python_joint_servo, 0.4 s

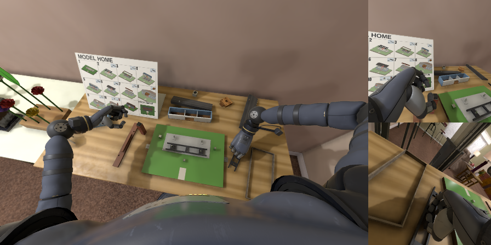R joints 67 60 -115 95 -67 61 57, 310 -306 796, 0 0 -100, -79 61 0, 0, tips 18 35 106, 19 55 107, 7 44 68, -10 40 61, -21 40 55. L joints 0 25 8 104 81 -69 -6, 471 202 953, -8 -75 -66, -95 25 -18, 7, tips 17 -31 107, 18 -63 108, 6 -43 74, -10 -40 66, -21 -39 60. Torso joints 783. Base. Camera 117 -8 1479, 51 -6 -86, -12 -99 0
right.servo_j([1.169, 1.052, -2.007, 1.657, -1.173, 1.068, 0.990])
right.gripper.move(0.000)
right.move_thumb(0.018, 0.035, 0.106)
right.move_index(0.019, 0.055, 0.107)
right.move_middle(0.007, 0.044, 0.068)
right.move_ring(-0.010, 0.040, 0.061)
right.move_little(-0.021, 0.040, 0.055)
left.servo_j([-0.004, 0.432, 0.146, 1.812, 1.407, -1.209, -0.113])
left.gripper.move(0.007)
left.move_thumb(0.017, -0.031, 0.107)
left.move_index(0.018, -0.063, 0.108)
left.move_middle(0.006, -0.043, 0.074)
left.move_ring(-0.010, -0.040, 0.066)
left.move_little(-0.021, -0.039, 0.060)
torso.move(0.783)
base.move(0.000, 0.000, 0.000)

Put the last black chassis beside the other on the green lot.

right.servo_j([1.204, 1.087, -2.001, 1.709, -1.183, 1.096, 1.020])
right.move_thumb(0.018, 0.040, 0.104)
right.move_index(0.020, 0.051, 0.106)
right.move_middle(0.007, 0.044, 0.064)
right.move_ring(-0.010, 0.041, 0.057)
right.move_little(-0.021, 0.040, 0.052)
left.move_thumb(0.017, -0.031, 0.106)
